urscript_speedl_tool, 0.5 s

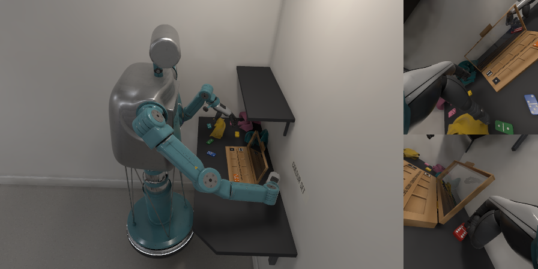R 363 942 821, 12 90 42, 52 -42 74, 0, tips 21 44 80, 17 48 125, 6 44 75. L 143 813 1135, 0 100 0, -100 0 2, 96, tips 15 12 123, 21 -106 124, 4 -106 125. Base. Camera 961, 2 61 79, 100 -3 0

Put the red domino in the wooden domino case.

speedl(in_tool([-0.006, -0.027, -0.009, 0.00, 0.00, 0.00]), a=5) # right
rq_move(255) # right
set_thumb([0.000, 0.000, 0.000]) # right
set_index([0.000, -0.002, -0.001]) # right
set_middle([0.000, 0.000, 0.000]) # right
speedl(in_tool([0.000, 0.000, 0.000, 0.00, 0.00, 0.00]), a=5) # left
rq_move(0) # left
set_thumb([0.000, 0.000, 0.000]) # left
set_index([0.000, 0.000, 0.000]) # left
set_middle([0.000, 0.000, 0.000]) # left
set_base([0.000, 0.000, 0.000])
